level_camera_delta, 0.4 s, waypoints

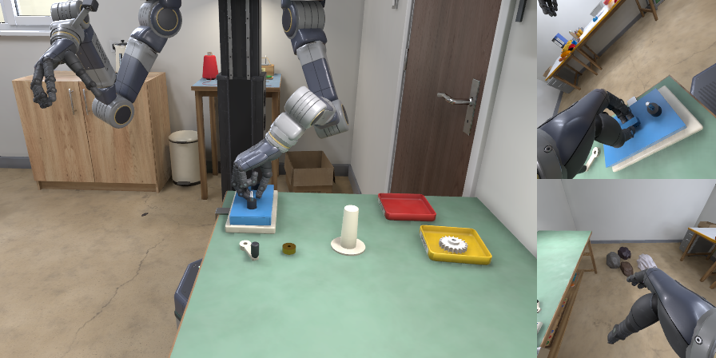R -420 179 903, 47 83 -31, -47 -7 -88, 96, tips 15 -12 123, 21 106 124, 4 106 125, -13 107 122, -28 104 102. L -35 402 883, 0 100 0, 100 0 -5, 9, tips 15 -33 124, 23 -57 125, 6 -58 125, -10 -40 63, -21 -39 57. Base. Camera 459, 0 38 92, 100 -1 0

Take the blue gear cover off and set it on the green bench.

R500500500 L500467500500500500491t501485495i498508497m500508496r500500495l500500497 B500500500
